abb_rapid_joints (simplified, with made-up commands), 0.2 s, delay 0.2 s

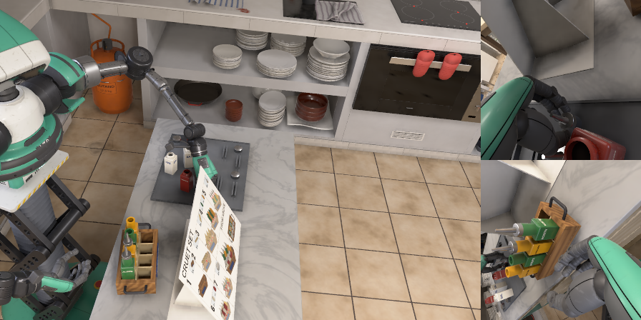R joints -51 66 23 126 120 -37 52, 323 -194 139, -2 100 -7, 68 -4 -74, 30, tips 15 24 125, 21 70 125, 4 69 125, -12 70 122, -28 72 109. L joints 82 67 -107 93 104 -31 -31, 495 284 42, -1 1 -100, -71 71 1, 18, tips 15 -29 124, 25 -63 126, 6 -60 125, -10 -40 59, -21 -40 53. Torso joints 350. Base. Camera 917 -818 1232, -19 73 -66, 94 32 9
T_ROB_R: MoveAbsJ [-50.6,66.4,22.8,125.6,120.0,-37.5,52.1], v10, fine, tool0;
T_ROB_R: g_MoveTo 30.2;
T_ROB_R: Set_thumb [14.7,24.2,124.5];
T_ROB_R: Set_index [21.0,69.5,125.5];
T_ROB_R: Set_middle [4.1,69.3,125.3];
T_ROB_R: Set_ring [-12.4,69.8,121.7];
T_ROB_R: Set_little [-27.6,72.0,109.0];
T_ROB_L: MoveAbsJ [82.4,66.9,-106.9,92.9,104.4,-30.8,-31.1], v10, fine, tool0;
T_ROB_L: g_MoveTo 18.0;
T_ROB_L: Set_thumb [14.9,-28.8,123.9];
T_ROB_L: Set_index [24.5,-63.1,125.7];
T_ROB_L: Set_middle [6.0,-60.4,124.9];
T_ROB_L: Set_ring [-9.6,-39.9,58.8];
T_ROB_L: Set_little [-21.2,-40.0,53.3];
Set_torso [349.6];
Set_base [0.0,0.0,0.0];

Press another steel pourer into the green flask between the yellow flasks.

T_ROB_R: MoveAbsJ [-50.5,66.3,22.8,125.5,120.0,-37.5,52.1], v10, fine, tool0;
T_ROB_R: g_MoveTo 30.3;
T_ROB_R: Set_thumb [15.1,23.7,124.5];
T_ROB_R: Set_middle [4.1,69.2,125.4];
T_ROB_R: Set_ring [-12.5,69.8,121.8];
T_ROB_R: Set_little [-27.5,71.4,108.9];
T_ROB_L: MoveAbsJ [89.5,71.1,-104.7,100.1,97.3,-38.4,-18.6], v300, fine, tool0;
T_ROB_L: g_MoveTo 2.9;
T_ROB_L: Set_thumb [16.9,-47.8,117.9];
T_ROB_L: Set_index [21.5,-51.1,121.7];
T_ROB_L: Set_middle [5.8,-52.6,121.6];
T_ROB_L: Set_ring [-10.6,-41.7,56.8];
T_ROB_L: Set_little [-21.3,-41.2,50.8];
